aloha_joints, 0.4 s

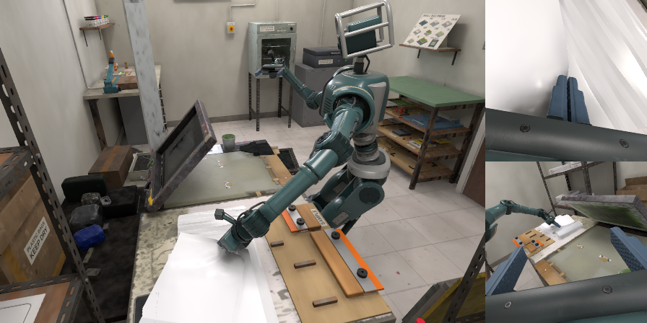R joints 43 41 -1 92 -55 88 -43, 467 -229 375, 7 100 -7, 100 -8 -5, 110. L joints 102 86 -147 53 -5 52 -90, 385 670 28, 62 -28 -74, -28 -95 12, 1. Torso joints 373. Base. Camera 88 1324 701, 28 -84 -47, -95 -31 -2
[1.786, 1.505, -2.569, 0.917, -0.092, 0.906, -1.575, 0.01, 0.758, 0.711, -0.011, 1.599, -0.960, 1.541, -0.744, 1.00, 0.373, 0.000, 0.000, 0.000]

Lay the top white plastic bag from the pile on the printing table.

[1.773, 1.514, -2.526, 0.915, -0.131, 0.920, -1.557, 0.03, 0.761, 0.711, -0.012, 1.599, -0.960, 1.541, -0.742, 1.00, 0.372, 0.000, 0.000, 0.000]
